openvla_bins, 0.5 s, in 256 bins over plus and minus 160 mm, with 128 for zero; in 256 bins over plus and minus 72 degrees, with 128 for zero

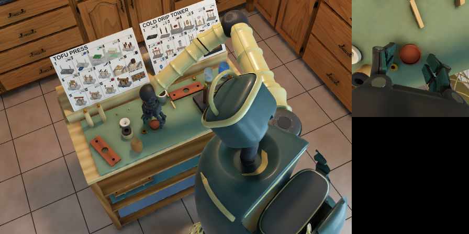R -108 21 1882, 6 56 83, 93 26 -25, 76. Base. Camera 1627, -6 -55 -83

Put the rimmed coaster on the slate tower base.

128 134 137 128 128 128 174 128 128 128
